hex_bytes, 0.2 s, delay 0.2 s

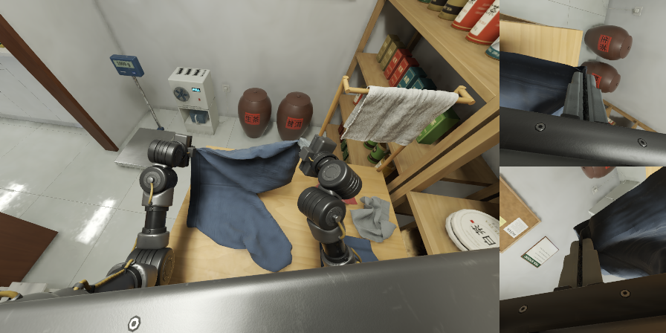R 173 440 411, -17 37 91, -30 86 -41, 2. L -234 555 486, 4 71 70, 18 -70 69, 3. Base. Head -6 54. Camera 1558, 0 81 58, 100 0 0

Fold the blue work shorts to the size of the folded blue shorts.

800800800800800800FEB800800800800800800FFF777800800800800
